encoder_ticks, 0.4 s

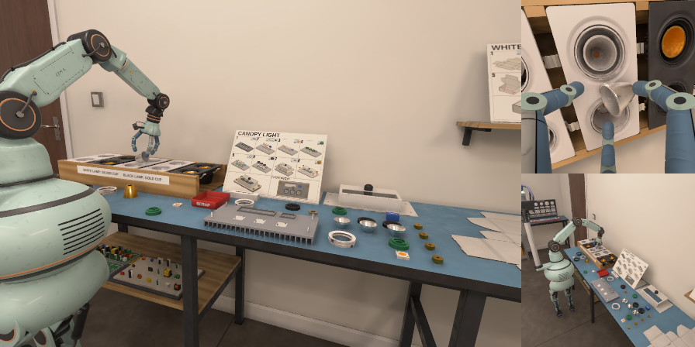R joints 91 47 76 26 66 -66, 38 -584 950, 28 10 -96, 76 -63 16, 71, tips 0 -43 146, 38 22 146, -38 22 146. Torso joints 273. Base. Camera -854 478 1150, 28 -93 -22, -96 -29 3
3088,2581,2917,2349,2800,1295,71,0,-43,146,38,22,146,-38,22,146,273,0,0,2048

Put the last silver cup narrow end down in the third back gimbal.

3164,2628,2910,2526,2880,1212,72,0,-44,146,38,22,146,-38,22,146,273,0,0,2048
